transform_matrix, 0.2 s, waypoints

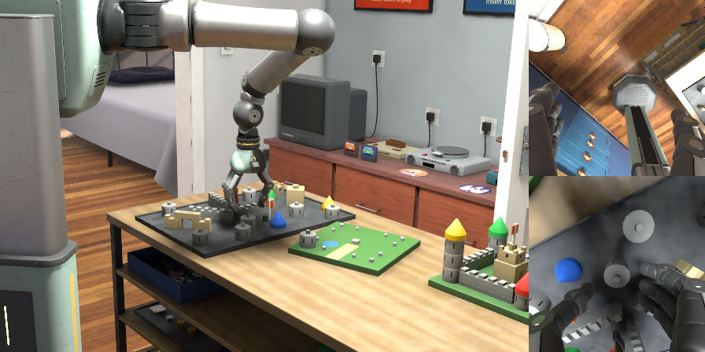R 329 -417 81, 0 0 -100, -41 91 0, 52, tips 0 -35 144, 23 34 146, 0 34 146, -23 34 147. L 500 253 424, 0 0 -100, 0 -100 0, 126, tips 0 76 145, 23 -74 147, 0 -74 147, -23 -74 147. Base. Camera -1347 -641 613, 96 10 -26, 11 -99 1
right matrix: -0.914 -0.406 0.002 0.329 -0.406 0.914 -0.004 -0.417 0.000 -0.004 -1.000 0.081; gripper: 0.052; thumb: 0.000 -0.035 0.144; index: 0.023 0.034 0.146; middle: 0.000 0.034 0.146; ring: -0.023 0.034 0.147
left matrix: 1.000 0.001 -0.002 0.500 0.001 -1.000 0.001 0.253 -0.002 -0.001 -1.000 0.424; gripper: 0.126; thumb: 0.000 0.076 0.145; index: 0.023 -0.074 0.147; middle: 0.000 -0.074 0.147; ring: -0.023 -0.074 0.147
base: 0.000 0.000 0.000

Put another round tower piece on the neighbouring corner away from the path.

right matrix: -0.914 -0.405 0.004 0.330 -0.405 0.914 -0.001 -0.415 -0.003 -0.002 -1.000 0.075; thumb: 0.000 -0.036 0.144; middle: 0.000 0.034 0.147; ring: -0.023 0.034 0.146
left matrix: 1.000 0.001 -0.001 0.500 0.001 -1.000 0.000 0.253 -0.001 0.000 -1.000 0.424
